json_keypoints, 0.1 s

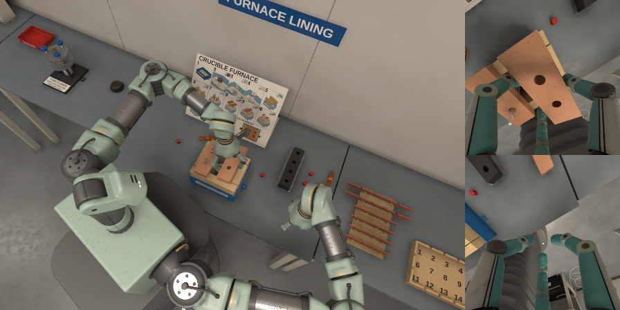R 405 -321 1004, 0 0 -100, -71 -71 0, 32, tips 0 -24 147, 21 12 146, -21 12 147. L 433 -1 961, 1 -18 -98, 28 -94 18, 69, tips 0 44 147, 35 -22 146, -35 -22 146. Base. Camera 57 -286 1953, 36 27 -89, 68 -73 6
{"right": {"points": [405.5, -321.0, 1124.5, 423.8, -302.3, 1004.5, 386.8, -339.4, 1004.5], "thumb": [0.0, -24.1, 146.6], "index": [20.9, 12.2, 146.4], "middle": [-21.1, 12.0, 146.6]}, "left": {"points": [431.9, 20.8, 1078.7, 445.4, -42.8, 968.5, 420.1, 41.0, 952.9], "thumb": [0.0, 44.3, 146.6], "index": [35.2, -22.0, 146.5], "middle": [-35.4, -21.7, 146.4]}, "base": [0.0, 0.0, 0.000]}

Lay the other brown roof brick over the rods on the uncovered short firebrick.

{"right": {"points": [405.5, -320.6, 1124.6, 423.9, -301.8, 1004.6, 386.6, -339.3, 1004.6], "thumb": [0.0, -24.5, 146.3], "index": [21.2, 12.4, 146.5], "middle": [-21.4, 11.9, 146.7]}, "left": {"points": [432.5, 20.4, 1069.4, 443.2, -34.3, 956.9, 422.0, 35.7, 945.2], "thumb": [0.0, 21.5, 141.2], "index": [25.1, -6.0, 142.6], "middle": [-26.2, -6.4, 142.6]}, "base": [0.0, 0.1, -0.001]}
